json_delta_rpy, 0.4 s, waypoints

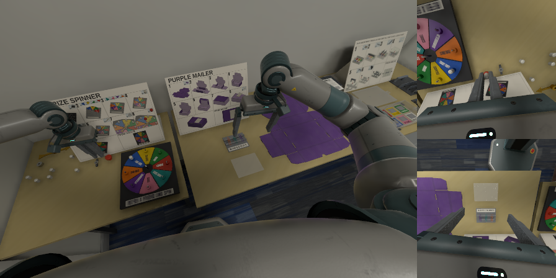R 463 -242 1019, 0 0 -100, 0 100 0, 128. L 534 418 894, 0 0 -100, -6 100 0, 14. Base. Camera 125 -11 1517, 55 -9 -83, -17 -99 0

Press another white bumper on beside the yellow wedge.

{"right": {"position": {"x": 0.0, "y": -0.2, "z": 0.0}}, "left": {"position": {"x": 22.1, "y": -142.9, "z": -0.5}, "rotation": {"roll": 0.1, "pitch": 0.2, "yaw": 0.7}, "grip": 0.00}}
